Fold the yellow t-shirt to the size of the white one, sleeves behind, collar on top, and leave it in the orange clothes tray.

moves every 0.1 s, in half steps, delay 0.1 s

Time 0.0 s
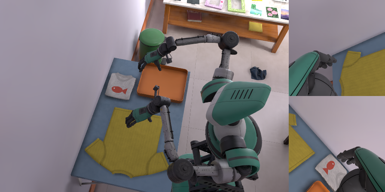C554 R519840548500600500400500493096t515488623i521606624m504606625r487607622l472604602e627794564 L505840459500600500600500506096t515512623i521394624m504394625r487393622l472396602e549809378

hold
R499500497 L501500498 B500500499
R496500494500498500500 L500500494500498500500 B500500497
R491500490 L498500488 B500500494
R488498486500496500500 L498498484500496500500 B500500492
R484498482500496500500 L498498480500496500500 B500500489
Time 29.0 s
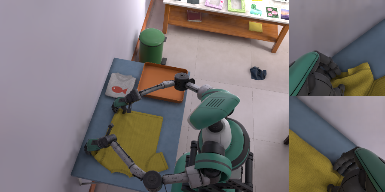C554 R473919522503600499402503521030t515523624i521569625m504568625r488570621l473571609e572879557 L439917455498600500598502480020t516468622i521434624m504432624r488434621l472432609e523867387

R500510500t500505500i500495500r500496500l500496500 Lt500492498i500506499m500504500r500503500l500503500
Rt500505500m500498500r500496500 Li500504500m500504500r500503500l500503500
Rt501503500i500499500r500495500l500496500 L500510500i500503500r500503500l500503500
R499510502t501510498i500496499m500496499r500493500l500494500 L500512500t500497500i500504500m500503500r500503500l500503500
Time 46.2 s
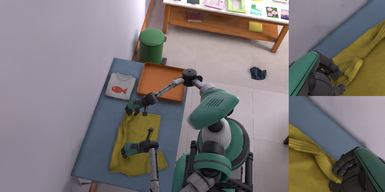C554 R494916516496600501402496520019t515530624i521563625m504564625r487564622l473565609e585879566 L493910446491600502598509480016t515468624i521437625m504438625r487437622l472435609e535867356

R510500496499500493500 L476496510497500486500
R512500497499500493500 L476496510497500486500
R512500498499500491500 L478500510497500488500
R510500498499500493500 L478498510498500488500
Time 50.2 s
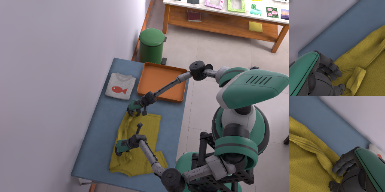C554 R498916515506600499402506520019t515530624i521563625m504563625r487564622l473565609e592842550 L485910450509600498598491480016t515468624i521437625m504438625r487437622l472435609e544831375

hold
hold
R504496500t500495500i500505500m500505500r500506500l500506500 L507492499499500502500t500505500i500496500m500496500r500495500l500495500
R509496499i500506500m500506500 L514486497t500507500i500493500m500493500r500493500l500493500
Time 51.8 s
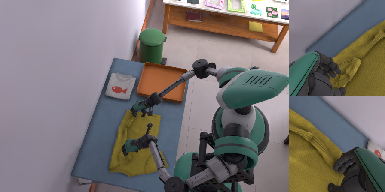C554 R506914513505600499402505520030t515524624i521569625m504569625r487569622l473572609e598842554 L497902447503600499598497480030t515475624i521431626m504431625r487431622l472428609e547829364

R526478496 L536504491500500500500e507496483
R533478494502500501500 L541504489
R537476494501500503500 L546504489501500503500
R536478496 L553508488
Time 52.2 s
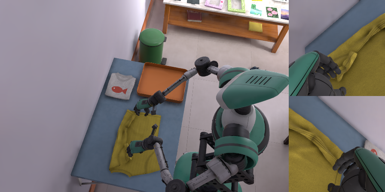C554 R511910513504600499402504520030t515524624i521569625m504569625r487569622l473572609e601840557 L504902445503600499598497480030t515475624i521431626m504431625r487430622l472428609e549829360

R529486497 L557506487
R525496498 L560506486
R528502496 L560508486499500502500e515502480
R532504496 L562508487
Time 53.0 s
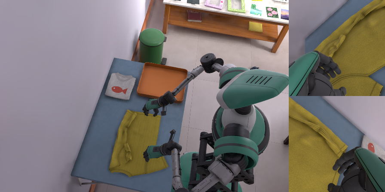C554 R525908511503600499402503520030t515524624i521569625m504569625r487569622l473572609e610838562 L528905439500600500598500480030t515475624i521431626m504431625r487430622l472428609e556832352

R538506497 L549506488501500503500e511504489
R534504497 L543506490
R529504497500500500500e513490510 L538504492
R523502497 L534504492
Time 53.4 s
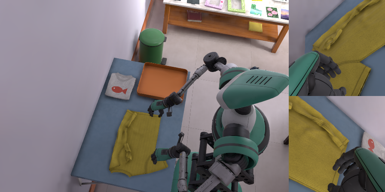C554 R533909510503600499402503520030t515524624i521569625m504569625r487569622l473572609e615837564 L539907437499600500598501480030t515475624i521431626m504431625r487430622l472428609e559833349

L518502494
R504500500
L500500500
hold
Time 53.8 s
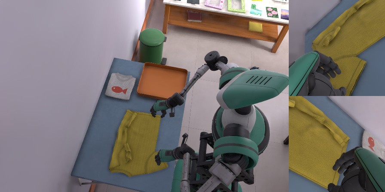C554 R536909510503600499402503520030t515524624i521569625m504569625r487569622l473572609e616836565 L543907436499600500598501480030t515475624i521431626m504431625r487430622l472428609e560834348

hold
R500504500 L500504500
R502510501501500503500 L502510501499500502500
R503514503 L504514502
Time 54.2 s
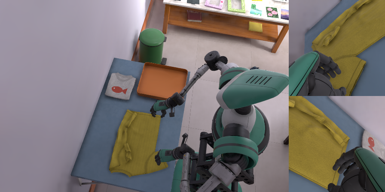C554 R536909510503600499402503520030t515524624i521569625m504569625r487569622l473572609e616836565 L543908436499600500598501480030t515475624i521431626m504431625r487430622l472428609e560834348

R502516505501500503500 L503516503501502503500
R502518505 L503518503
R503518503499500502500 L504520502501500503500
R503518503 L504520502
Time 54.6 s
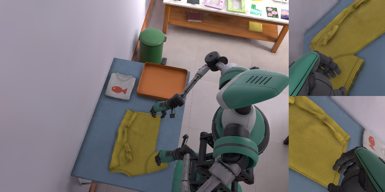C554 R536913511501600500402501520030t515524624i521569625m504569625r487569622l473572609e617837565 L544911436498600500598502479030t515475624i521431626m504431625r487430622l472428609e560836349

R503516503501500503500 L504518502501500503500
R501514503501500503500 L504516502
R501512503 L504512502
L501506503499500502500
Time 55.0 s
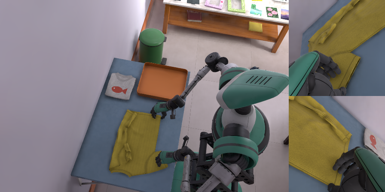C554 R537916512499600500402499520030t515524624i521569625m504569625r487569622l473572609e618839565 L544915437496600501598504479030t515475624i521431626m504431625r487430622l472428609e561838350

hold
R500500500
hold
hold
R500502500 L501502498
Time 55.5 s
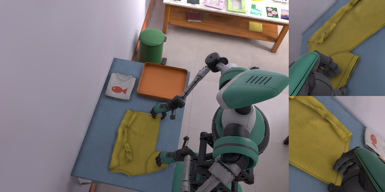C554 R537917512499600500402499520030t515524624i521569625m504569625r487569622l473572609e618839564 L544916437495600500598505479030t515475624i521431626m504431625r487430622l472428609e561839351

R500506500 L500506500
R500508500 L500508500
R500506500 L500508500
R500506500 L500506500
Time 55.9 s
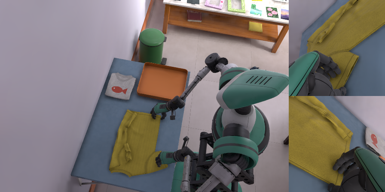C554 R537918512499600500402499520030t515524624i521569625m504569625r487569622l473572609e618839564 L544917437495600501598505479030t515475624i521431625m504431625r487430622l472428609e561840351

R500508500 L501508498
R500510500
R502508501500500500500 Lt500501500
Rm501501501
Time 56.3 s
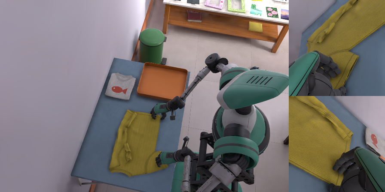C554 R536919512499600501402499520030t514524624i521569625m504569625r487569622l473572609e618840564 L544917437495600501598505479029t515475624i521430626m504431625r487430622l472428609e561840351

hold
Lt500502501
Rt501500501i501501501 Li500501500
Rm500501501 L498506499m501500500
hold
R500508500
Ri500502500 L501506498
hold
Rm499502501 Lt500502501
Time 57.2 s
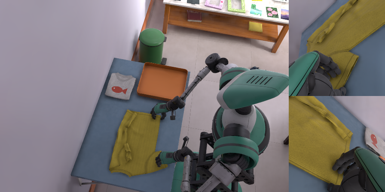C554 R536918512498600501402498520029t515524625i521569625m504569625r487569622l473572609e618840564 L544917437495600501598505479029t515475624i521431625m505431625r487430622l472428609e561840351

hold
Rt501499500
Rt501499499 L498508499499500497500t500503500
R500506500499500497500
L499506497499500497500
Ri499501500 L501506498499500497500t500503500i500499500m499500500
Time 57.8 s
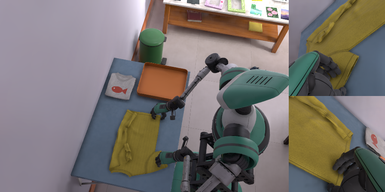C554 R536918512499600500402499520030t516524624i521569625m504569625r487569622l473572609e618840564 L544917437497600500598503479029t515475624i521431625m505431625r487430622l472428609e561839351

R502508501t500501500
hold
R502506501i500501501
Rm501503501
hold
L501506498
Ri501502500 Lt500501501i501499500
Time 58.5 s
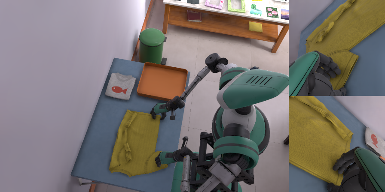C554 R536918512499600500402499520030t516525624i521569626m505570625r487569622l473572609e618840564 L544917437497600500598503479030t515476624i521431625m504431625r487430622l472428609e561839351

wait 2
Rm499502500 Li500499500
R502508501500500500500 L500508500m501500500
Lm501500501
R503508499500500500500
Rm500501501 L501506498
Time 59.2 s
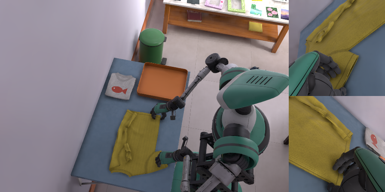C554 R536919512498600500402498520030t516525624i521569625m504570625r487569622l473572609e618840564 L544917437498600500598502479030t515476625i521430625m504431625r487430622l472428609e561839351

Rt499499501
Ri500501500 Li499500501m500499500
hold
Rm500500501
Lt500501499m499499500
hold
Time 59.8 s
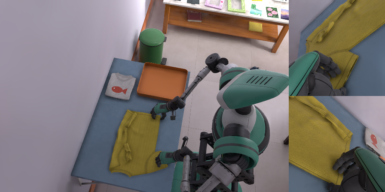C554 R536918512498600500402498520030t515525624i521570625m504570626r487569622l473572609e618840564 L544917437497600500598503479030t515476625i521431626m504431625r487430622l472428609e561839351

R502508501t499498500
Ri500500501
Rm501500500 Lt500499500i500500499
L501508498
L501508498500500500500
Lt500499501i501500500m500500501
Ri500500499
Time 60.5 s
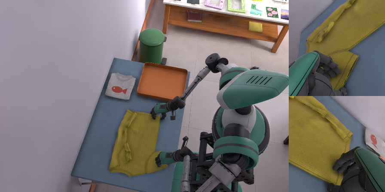C554 R536918512497600500402497520030t515524624i521569626m505569625r487569622l473572609e618840564 L544917437497600501598503479031t515476624i521430625m504430625r487430622l472428609e561840351

hold
Rm499500500
Lm501500500
hold
Rt499498500
L500508500499500502500i499500500
hold
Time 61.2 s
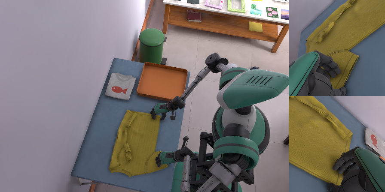C554 R536919512498600500402498520030t515525624i521569625m504569625r487569622l473572609e618840564 L544917437497600501598503479030t515476625i522430625m505431626r487430622l472428609e561839351

Rt499498501i500500501
L499508497
Lm499500500
L499506497499498497500
Rm501500501 Lm499500499
Rt500497501i500501500 L498506499499500497500t500501499
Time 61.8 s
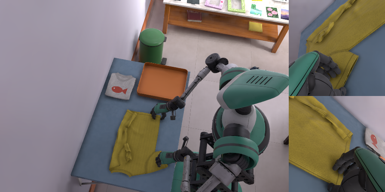C554 R536918512498600500402498520030t515525625i521569626m504569625r487569622l473572609e618840564 L544917437497600500598503480030t515475625i521430625m504431626r487430622l472428609e561839351

Rt500497500
R502508501
L500506500t500501500i501499501m501499501
Ri500501500m500501500 Lt500495499i500501500m501500500r500504500l500504500
Lt501488498i500504499m500502500
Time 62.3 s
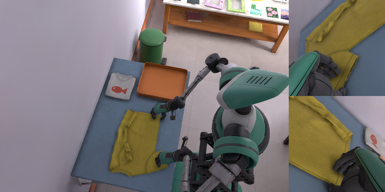C554 R536918512498600500402498520030t515524624i521569626m505569626r487569622l473572609e618840564 L544917437498600500598502480030t515476624i521431625m504431625r487430622l472428609e561839351

L501508498499500497500t501484496i500507498m500503499
Rm499501500 Lt501490498i500505499r500502500l500502500
L503506499t500499500i500502500m500501500r500502500l500502500
Lt500504502i500499501m500500501r500502500l500503500
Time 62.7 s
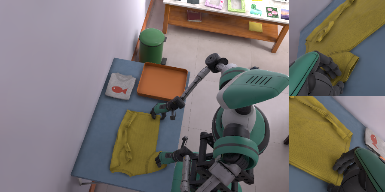C554 R536919512498600500402498520030t515524624i521569625m504569625r487569622l473572609e618840564 L544918437498600500598502480012t516462621i521436624m504434624r487435622l472432609e561839351

Lt499506502r500502500
Ri500501499 Lt499505502r500502500
Li500499501m500501501l501501500
Ri500501500 Lt500502501r500501500
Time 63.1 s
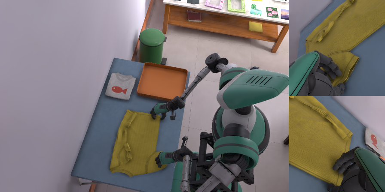C554 R536919512498600500402498520031t515524624i521569625m504569625r487569622l473572609e618840564 L544917437498600500598502480018t515468623i521436624m504434624r487438622l472435609e561840351

Rt500499501 Lr500501500l500501500
Lr500502500l500502500
Rt500503500i500498500m500496500r500495500l500496500 Lt500498499i500501500m500501500
Rt500506499i500492500l500495500 Lt501491498i500504500m500503500
R499506502i500494500m500495500r500495500l500495500 Lt501485495i500508498m500505499
Rt500506500i500496500m500495500r500496500l500495500 Lt501485495i500509498m500505499
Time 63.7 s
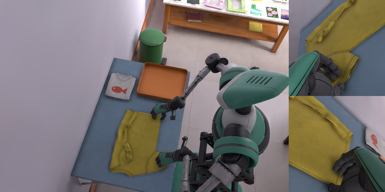C554 R537919512498600500402498520025t515526624i521565625m504566625r487565622l473568609e618840564 L544917437498600500598502480011t516463622i521438625m504437624r488440622l473438609e561839351

R497506501i500497500m500496500 L503506499i500507498m500504499r500502500l500502500
R499506502t500504500 Li500505499m500503500
R499506502t501506499i500497500r500495500l500495500 Lt501494498r500502500l500502500
R497506503t502515496i500494498m501497499r500495500l500495500 L501506498r500502500l500502500
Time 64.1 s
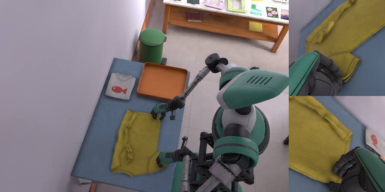C554 R536918512498600500402498520018t514529625i521562625m504562625r487562622l472564609e618840564 L544917437498600500598502480000t516455620i521442624m504441623r488441622l473439609e561840351

Rt502520493i500491497m501495498r500495500l500496500 L501508498t500497500m500501500r500502500l500502500
Rt501513495m500496499l500498500 Lt500500501i500503500l500502500
Rt500505498i500496499m500498500 Lt500502501i500502500m500500501r500501500
Rt500502500i500497500l500499500 Lt500503501i500501500r500502500l500502500
Rt500501500i500498500r500499500l500499500 L503508499t500504502i500500501m500499501
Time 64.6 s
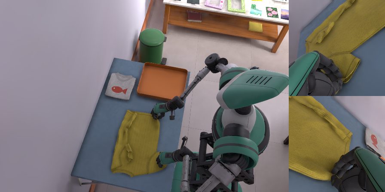C554 R535919512498600500402498520000t516542621i521557624m504558624r487556622l472558609e618840564 L544917437498600500598502480000t516457621i521443624m504443624r488444622l472442609e561839351

Rt500499501i500499500m500500501l500498500 Lt500505502i500499501
Rt500499501r500498500
Rt500498501i500500501 Lr500501500l500501500
Rt500497501l500499500
Rm500500501r500499500l500499500 Lt499503501i500498501
Rt500503499i500498499m500498500r500499500l500498500 Lt500498499i500501500m500500501
Rt501511496i499494498m500496499 Lt501491497i500504499m500502500
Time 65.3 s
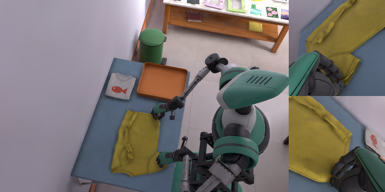C554 R535919512498600500402498520003t516539623i521556625m504557625r487553622l472555609e618840564 L544917437498600500598502480003t516461623i521444624m504443624r488446622l472445609e561839351

Rt501516494i499492497m500495498r500499500 Lt501485494i500508497m500504499
Lt501487495
Ri500492497r500499500 Lr500501500
Rm500496499 Ll500501500
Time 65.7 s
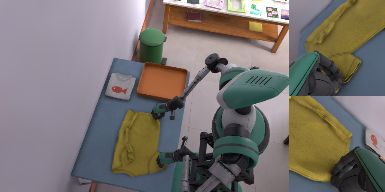C554 R535919512498600500402498520000t516542622i521555625m504555624r487552622l472554609e618840564 L544917437498600500598502480000t515454621i521446624m504445624r488447622l472445609e561840351

Ri500491497r500499500l501499500 Lm500503499
Rt501514495 Lt502491496
hold
Rt501515494r500499500l500499500 Li499507498
Ri499490497m500496499
hold
Ri499490496r500499500l500499500 Lt502490496r500501500
Rt502515494i499490496m501496498 Ll500501500
Rr500499500
R502504501 L503506499
R500500500 L501502498
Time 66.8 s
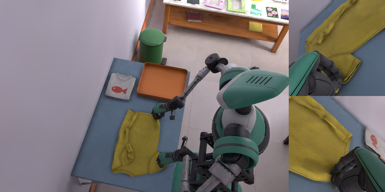C554 R535919512498600500402498520000t515542623i521555625m505553624r487550622l472552609e618840564 L544917437498600500598502480000t515454621i521446624m504445624r488448622l472446609e561839351

R500498500m500496498 L501496498499500497500i499508497m501503499
R500494500501500498500 L498490499
R500490500500500496500 L497486501m500504499
R500488500t502515494 L497482501501500498500
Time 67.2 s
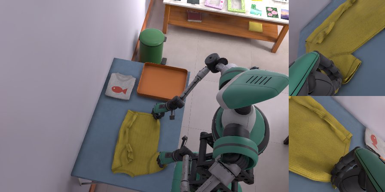C554 R535918512499600501402498520000t515542623i521555625m504553624r487549622l472551609e618840564 L544916437499600500598500480000t515453621i520446624m504445624r488448622l472446609e561839351

R497488501 L497484501r500501500
R497490501 L497486501t502490496
R499494502i499489496 L497492501
R502498501501502498500 L498496499498500499500
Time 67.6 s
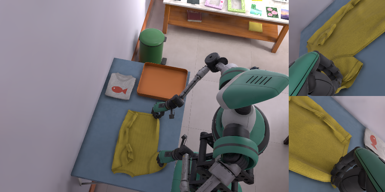C554 R535916512500600500402500520000t515543623i521555625m504553624r487549622l472551609e617839564 L543913437500600500598500480000t515453621i520445625m504446625r488449622l472446609e561838350

Li500509497l500501500
R500500500500500500500l500499500
R500500500
R500500500 L502500501m501504498
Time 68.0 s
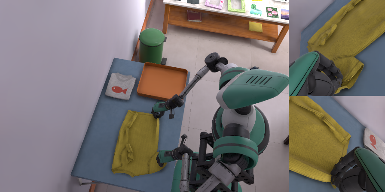C554 R535915512501600500402500520000t515543623i521555626m504553624r487549622l472551609e617839564 L543913437501600499598499480000t515453621i521446625m504446625r488449622l472447609e561837350

hold
R500498500499500497500 L500496500501500498500
R497496501499500493500 L496484500500500494500
R496494500496500490500 L491470501499500491500
R496494500498498490500 L486464503499500491500
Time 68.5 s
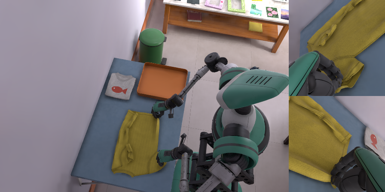C554 R535915512503600500402503520000t515543623i521555626m504553624r487549622l472551609e617839564 L543912437503600500598497480000t515453621i521446625m504446625r488449622l472447609e560837350

R496494500 L481464503499500493500
R496494500500500496500 L480466502499500493500
R496492500498500495500 L479468504499500493500e487478501
R493490501498500495500 L476470505498500495500e485478505
